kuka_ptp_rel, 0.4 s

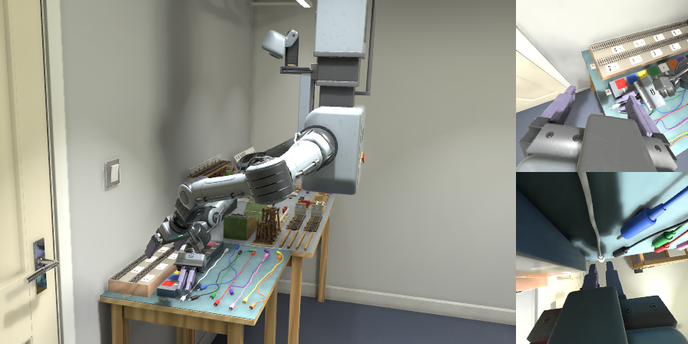R joints 65 -5 -115 59 -12 15 -116, 438 249 36, -7 79 -61, -100 -8 0, 17. L joints 46 86 -65 123 -34 -13 85, 470 334 198, 55 -32 -77, -50 -87 0, 94. Torso joints 640. Base. Camera -160 1652 735, 24 -95 -20, -97 -25 3

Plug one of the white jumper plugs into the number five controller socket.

R: PTP_REL {A1 -2.31, A2 -3.11, A3 -1.00, A4 -6.19, A5 0.62, A6 2.62, A7 -1.01}
